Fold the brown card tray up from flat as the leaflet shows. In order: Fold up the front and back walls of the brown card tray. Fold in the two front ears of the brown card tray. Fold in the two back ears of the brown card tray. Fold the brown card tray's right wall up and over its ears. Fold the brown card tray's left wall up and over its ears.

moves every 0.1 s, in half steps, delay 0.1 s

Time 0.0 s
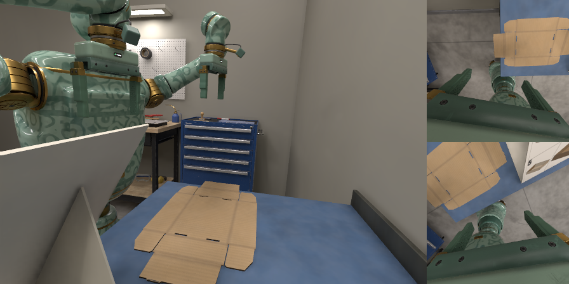C511 R446508365501600500453500412110e395469315 L496497437500600500453500412110e495455508

hold
B500503494
B501511480
B503520463
R502498503 L502500503 B505526450
B505529444
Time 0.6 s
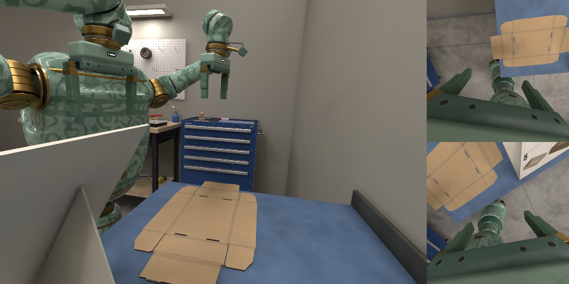C511 R442508366501600500444500417110e386469321 L499496431500600500444500417110e505455502

B504529446
B504524455
B502515471
hold
hold
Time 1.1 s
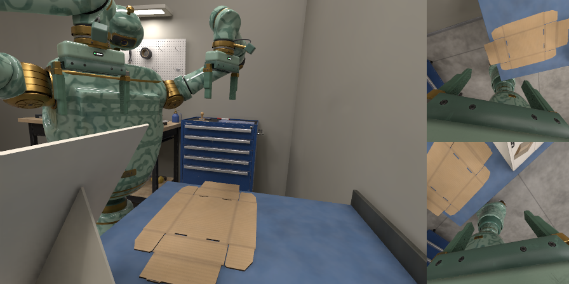C511 R437508367501600499434500425110e375469330 L503497424500600500434500425110e518455493

hold
hold
hold
hold
R498500504503502500500
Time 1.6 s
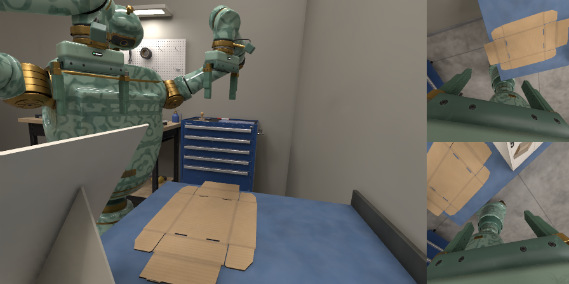C511 R436508367501600499434500425110e375469330 L502497424500600500434500425110e518455493

R498502510506504500500
R499502517508506500500e496500498
R499504523513510502500e496494501
R499504528517514501500e494500500
R499502534521516502500e496504498
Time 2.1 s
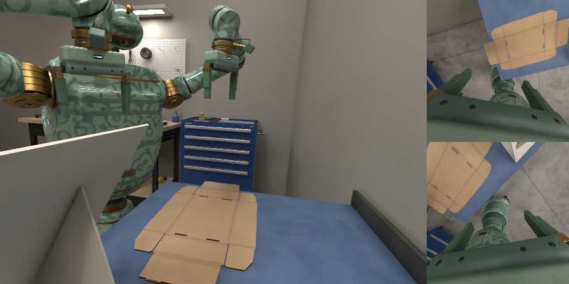C511 R436509372500600510428507431110e374469330 L502497424500600500434500425110e518455493

R497500541525518504500e496504498
R498498548530522505500e496504498
R500496555532528508500e494506497
R501490559538534511500e496506498
R502482564543538514500e493506498
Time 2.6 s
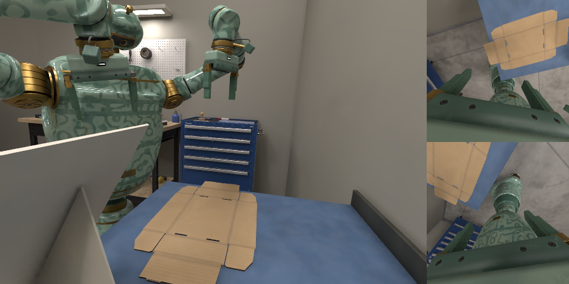C511 R436508386500593538413518455110e374470330 L502497424500600500434500425110e518455493

R505474567547542519500e493506498
R508464570550546524500e496508498
R515454568554550532500e493512496
R522444562560554537500e493508498
R528434553562556543500e489510497
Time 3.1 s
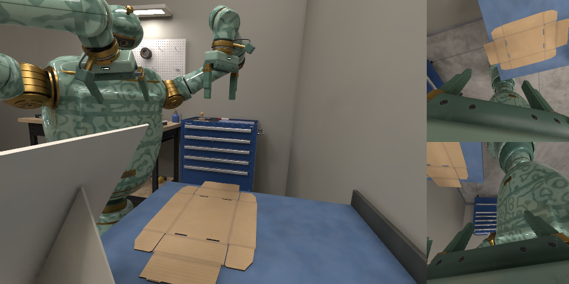C511 R440497404506564576400502505110e372471329 L502497424500600500434500425110e518455493

R537426542565560552500e489510497
R549424529570560560500e487512495
R560424512574560568500e489508497
R570428492575560575500
R576436473578560580500
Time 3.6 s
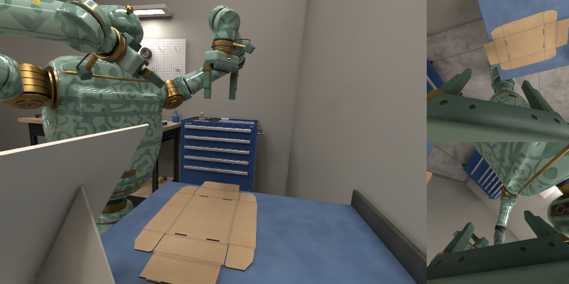C511 R455477410532517593435433535110e370473329 L502496424500600500434500425110e518455493

R581452452583558584500
R584470435586556586500e490510498
R585492424589554589500
R579512418587554591500
R571534415586554589500
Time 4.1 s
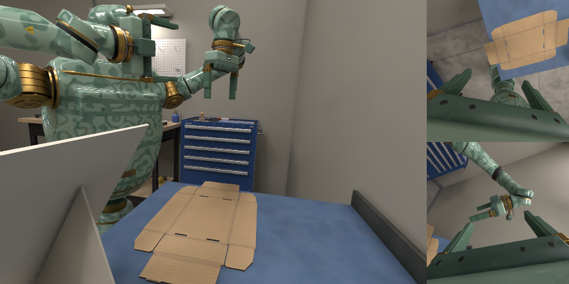C511 R477472392575495566518405473110e368474328 L502497424500600500434500425110e518455493

R558550418583554586500
R544566426578554583500
R526576437571554582500
R509582451562554579500e513484505
R491582462554554575500e515484505
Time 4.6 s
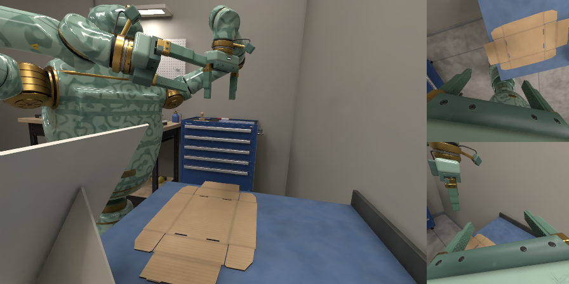C511 R488490373592529528535477409110e370472329 L502496424500600500434500425110e518455493

R475578474547552571500e515484505
R462572483537548566500e515476508
R449566490532546563500e517476509
R441558495525544559500e515474510
R435550498519540556500e514478509
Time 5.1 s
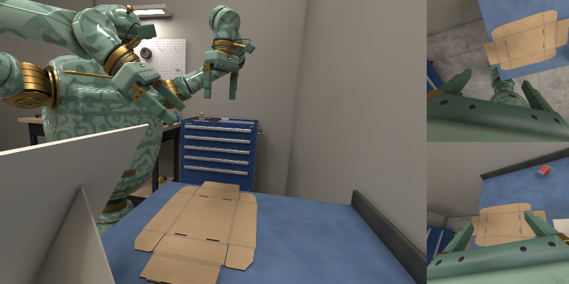C511 R476510368568573508488521403110e374467331 L502496424500600500434500425110e518455493

R432540501514538553500e514478509
R432530503510534548500e514480509
R435522503506530544500e514482509
R438514504504526540500e514484509
R443508504502524534500e511484509
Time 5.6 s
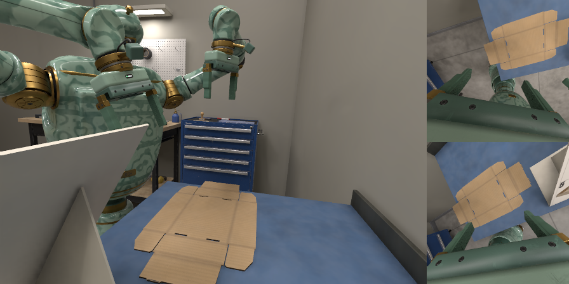C511 R458518368532595500450517415110e376462333 L502496424500600500434500425110e518455493

R450504503499520531500e510484507
R456502503498516527500e511490506
R463500502498512521500e508492506
R470498500497510517500e508492506
R479496501498506513500e506494503
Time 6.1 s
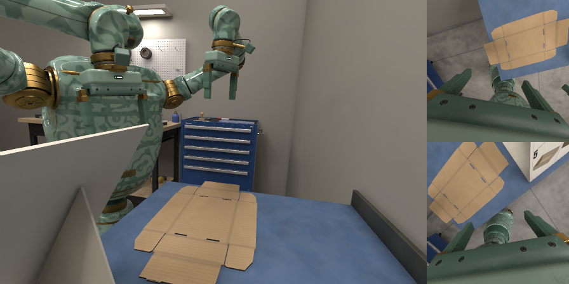C511 R447518368510599495435503424110e378459334 L502497424500600500434500425110e518455493

R487498501500504508500
R493500501
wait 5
R499498501
hold
hold
R517506492500500500495 L490524495500500500495
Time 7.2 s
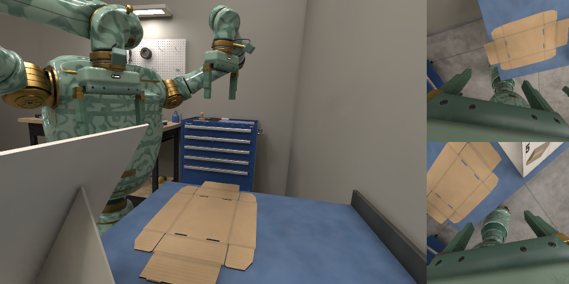C511 R445518369506600494434500425110e379459335 L502496424500600500434500425110e518455493

R536514480500496500490 L479550489500502500490
R548520475499478501500 L475566485500512500500
R553522472497456500495 L471572483499522501495
R561524468497438500500 L469582482498532504500
R566528465496426501495 L475592477498538504495
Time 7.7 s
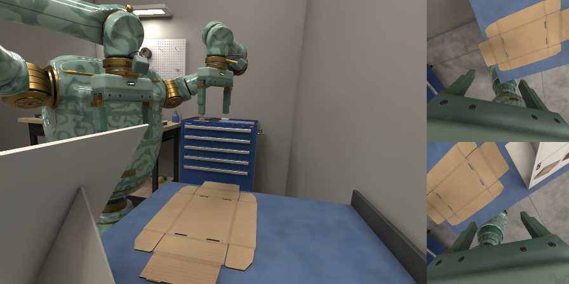C511 R457523362507600495453499412095e389467333 L496512421499600500425500434095e522465487

R575540469494420500500 L503600465499540501500
R573554478494420500495 L534600454499542501495
R539566515494420500500 L571586447499542501500e514592468
R501574554494420500495 L597570445499540501495
R481572573494420500500 L600564440499540501500
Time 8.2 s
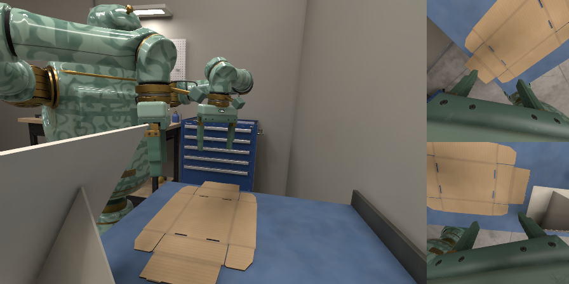C511 R472537360507600497526495404080e401484333 L505538408496600501406497467080e526487477

R476568574496420501494 L590564435497540500494
R484566567497420503500 L562564429497540500500
R494562561497422503495e525566512 L532562423497540500495
R500556552496422501500 L510556428497540500500
R501548545496426501495 L497550435497538500495
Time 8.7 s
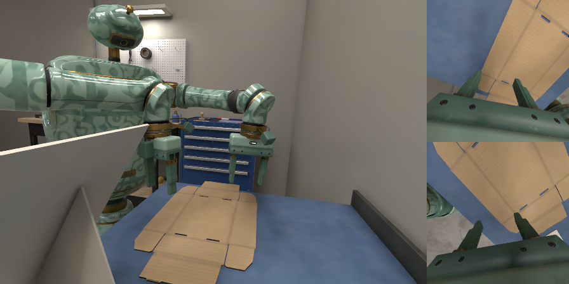C511 R468556379506600498586494450069e408501336 L522555389494600502400494506069e519503458

R503542541499452501500 L493542443497526500500
R503536533500480500500 L495534453
R501520518500494500500 L497520473497502497500
L499504490
hold
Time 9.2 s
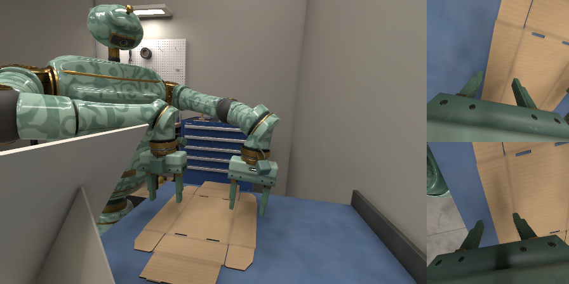C511 R469565387506600499598494479064e412507339 L521565377494600501403493521064e512507447

hold
hold
hold
hold
L499496499
hold
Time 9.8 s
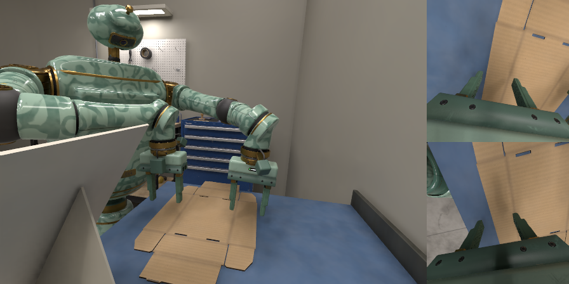C511 R469565387506600499597494479064e412507339 L521564377494600501402494521064e512507447

hold
hold
R508516503500500497500 L504516502501500501500
R517530503 L507530502
R513530502 L503530500501500501500
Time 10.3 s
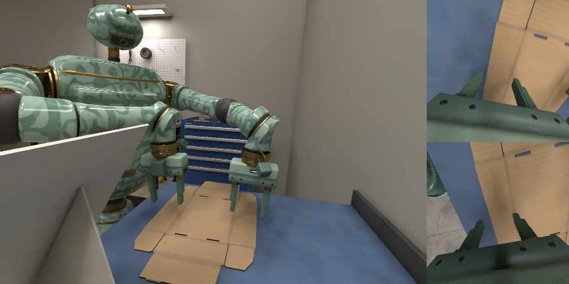C511 R471568387507600499597493478064e412510340 L521568376493600502403493521064e511509446

R504522502 L501522501
R499518501499500499500 L499518501
R499512501 L499512501
R499508501 L499510501
hold
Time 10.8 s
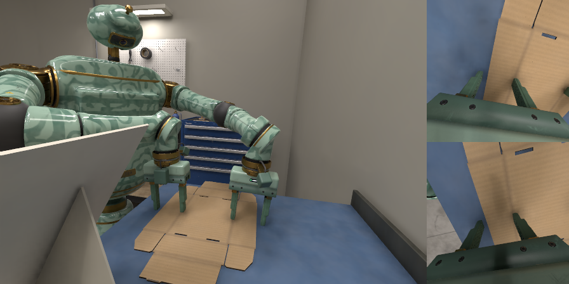C511 R472572387507600498597493479064e413512341 L522571376494600501402494521064e510511446

hold
R508506500 L490506501
R517504498 L481504504
R521504496 L476504506
R521502496500500497500 L479506506
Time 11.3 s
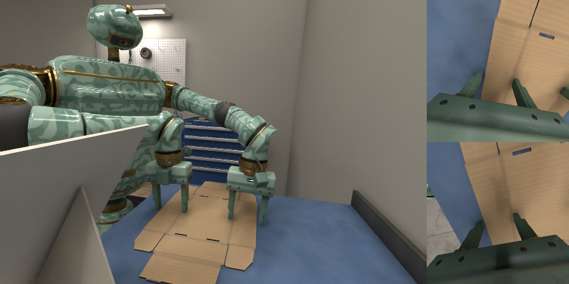C511 R474572387505600498598494479065e414512342 L519571377495600501402494521065e511511447

R517500498501500501500 L484502504499502499500
R514494498501500504500 L487498501499502496500
R513488496501500507500 L486492500499500493500
R511484498501502507500 L483486499497502491500
R510482505500512503500 L478484494499512496500
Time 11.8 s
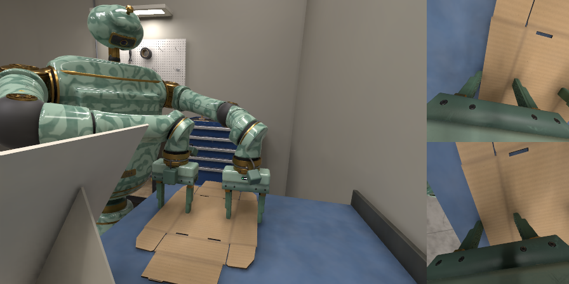C511 R475570387496600501598504479067e418510344 L519570377505600499402505522067e513510450

R509484513500524497500 L474488486500524503500
R512488524499534496500 L467494479501536507500
R515492530499544496500 L461498473501544507500
R520494533499552496507 L454500472501552504507
R524496535496558496500 L447500470501558504500
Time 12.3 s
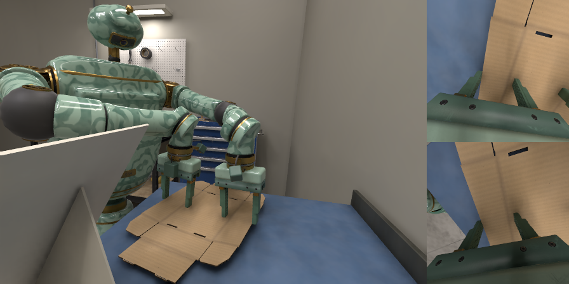C511 R476569396495600504584506447067e422506347 L514568371505600498416506553067e509510445

R526496528496556496500 L446500477503556506500
R525496521496548496500 L450502484503550506500
R524498511496538496500 L457504489503540506500
R521504502496528496500 L465508495504528504500
R514508495493516496500e505508506 L479512501504516504500
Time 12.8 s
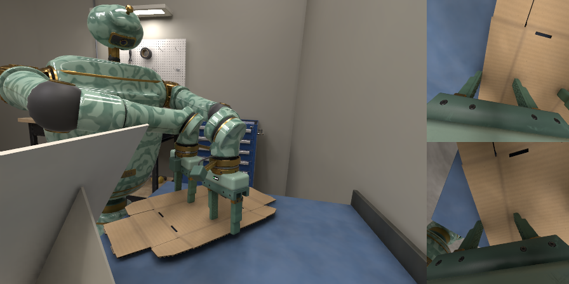C511 R480569404497600505556506417067e428504352 L505568365503600496444505583067e504512440

R509510489492506494500e503508503 L487514504507506504500
R508506488e500502500 L490510507
hold
L491504508503500503500
hold
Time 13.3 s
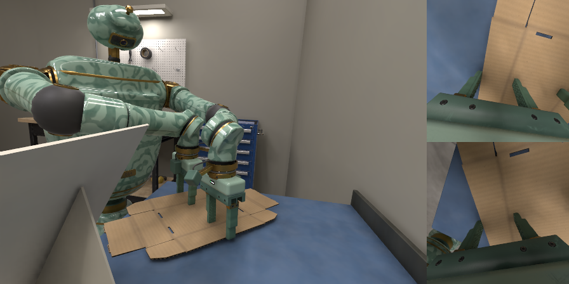C511 R480571404498600504554505416067e428506353 L504570365502600497446504584067e503513439

L493502507
R503498492493500496500 L496500501
R497500500 L502500493507500504500
R497502503489500494500 L502502493511500506500
R497506503486500491514 L501504499512500507500
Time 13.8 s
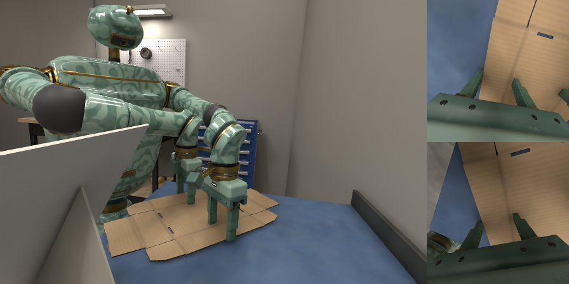C511 R480571405501600499554499416064e429505353 L505571364499600502446498584064e498512435

R504506493489500494500 L495506510510500507500
R511502482494500497500 L487506521
R511504482499500499485 L487510521
hold
hold
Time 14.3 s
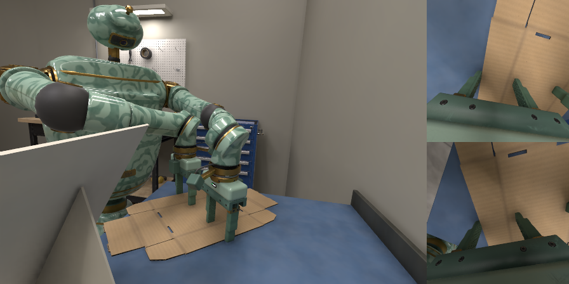C511 R480572405502600497554496416069e429504354 L504571365498600504446496584068e499513435

hold
hold
L491508511507500504506
R512502478493500496505
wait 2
R513498479496500498500 L493504510504500502500
R512496481501500501500 L493500510499500499500
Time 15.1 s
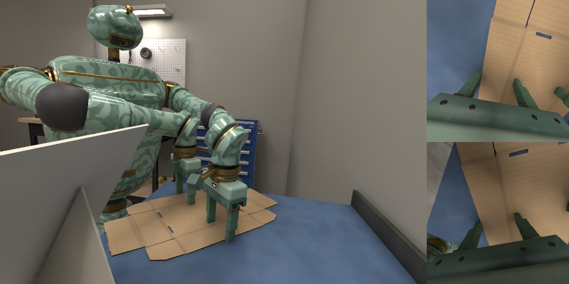C511 R480572404502600498554497416069e429504354 L504571365498600503446497584068e499513436

R512492481507500504500 L493496510492500494500
R511490479511502506500 L491494511488500492500
R511486479507502504500 L488490511490500495500
R512482478501500501500 L485486514497500500500
R514478476 L485484516
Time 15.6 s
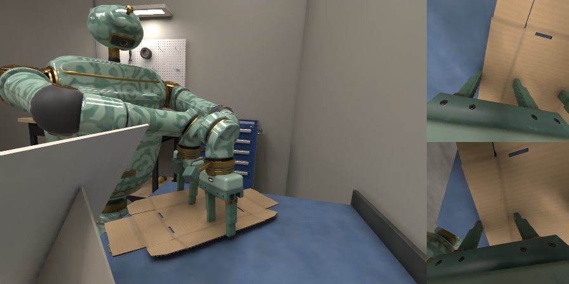C511 R480569404494599510554511417068e428505352 L504568366506599491446511584068e506514443

R512480475 L485484516
R512488478
hold
hold
hold
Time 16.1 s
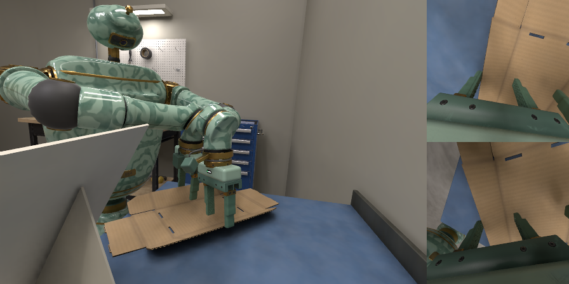C511 R481566403494599510554512417067e428503352 L503565367506599491446511584067e508512444

R503512492 L493512501
R499518499 L499518493
R494516505 L503516486
R490506512497504497490 L509506483501504501490
R491494514499520501500 L506492489500520497500
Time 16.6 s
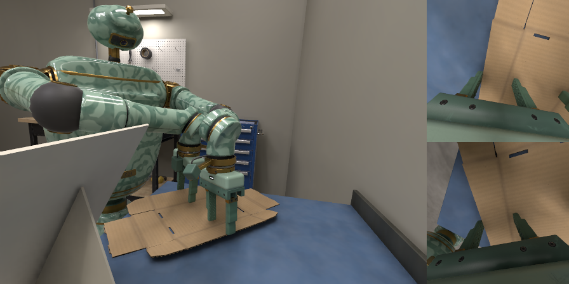C511 R480569405495600508553509415064e428504352 L505568363504600493447508584056e504513440

R496484507497538506483 L502482496502540493492
R494478508498562510500 L503478494502562490500
R491476514500580514492 L507478488502580487491
R487482521498588515500 L513482479503588486500
R484486526498590515491 L516488474503590486492
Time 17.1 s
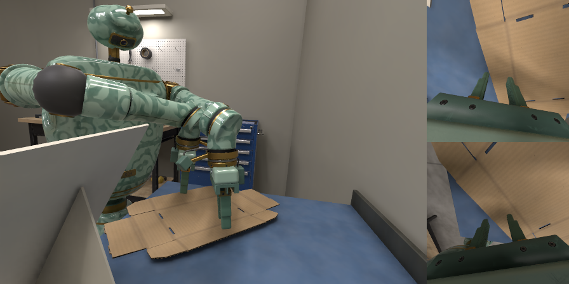C511 R477564408491599510492509401039e430495353 L507563360509599491507509599039e502511438

R481488529498588515500 L516490474502590485500e488490487
R484490526498588515492 L516492477502590485491
R485494522498590515500 L513494479502590487500
R488496517500584514500 L509496483502582487500
R493502510500550508500 L505504490500550492500
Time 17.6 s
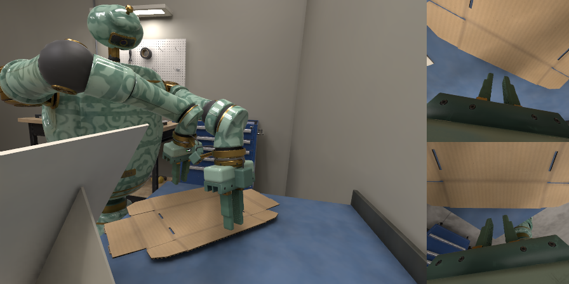C511 R473562414489598517420501440022e431485356 L511561354511598484580501560022e499510435

R497510503500516503500 L501510499499518496500
R499512501e501516499 L500510500
R500508500 L501508501
R500502500
L499500501
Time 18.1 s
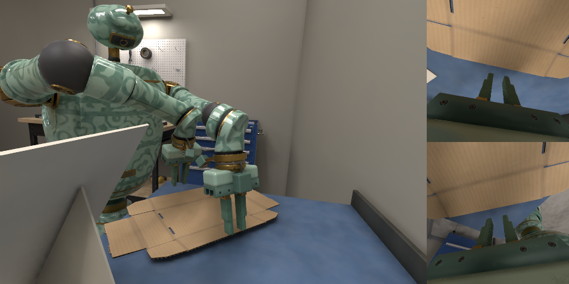C511 R473564415489598517416500446022e431486355 L511564354511598483584500554022e499512435

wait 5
L499500501
hold
hold
hold
R500518503 L503516500
R501534504500502503500 L506534500
R501534501 L503534500500502500500
